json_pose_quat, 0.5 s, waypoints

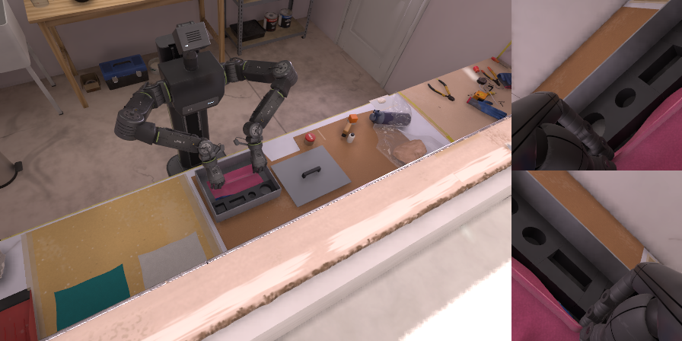R 548 -102 81, 0 3 -100, 100 2 0, 0, tips 13 35 105, 18 42 106, 2 39 106, -11 38 102, -24 40 92. L 554 75 82, -1 -4 -100, -100 9 0, 0, tips 13 -30 106, 18 -41 105, 4 -39 106, -11 -38 102, -24 -40 92. Base. Camera 1202 -383 1248, -46 33 -83, 49 87 7
{"right": {"position": [0.548, -0.102, 0.081], "rotation": [0.011, -0.701, -0.713, -0.009], "gripper": 0.000, "thumb": [0.013, 0.035, 0.105], "index": [0.018, 0.042, 0.106], "middle": [0.002, 0.039, 0.106], "ring": [-0.011, 0.038, 0.102], "little": [-0.024, 0.040, 0.092]}, "left": {"position": [0.554, 0.075, 0.082], "rotation": [0.016, 0.674, -0.739, 0.013], "gripper": 0.000, "thumb": [0.013, -0.030, 0.106], "index": [0.018, -0.041, 0.105], "middle": [0.004, -0.039, 0.106], "ring": [-0.011, -0.038, 0.102], "little": [-0.024, -0.040, 0.092]}, "base": [0.000, 0.000, 0.000]}

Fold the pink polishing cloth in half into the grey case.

{"right": {"position": [0.572, -0.103, 0.055], "rotation": [0.011, -0.701, -0.713, -0.011], "thumb": [0.016, 0.065, 0.088], "index": [0.016, 0.026, 0.097], "middle": [0.004, 0.030, 0.100], "ring": [-0.011, 0.039, 0.102], "little": [-0.023, 0.041, 0.092]}, "left": {"position": [0.578, 0.074, 0.055], "rotation": [0.015, 0.674, -0.739, 0.014], "gripper": 0.001, "thumb": [0.017, -0.066, 0.088], "index": [0.016, -0.024, 0.097], "middle": [0.004, -0.029, 0.101], "ring": [-0.010, -0.038, 0.102], "little": [-0.023, -0.040, 0.092]}}
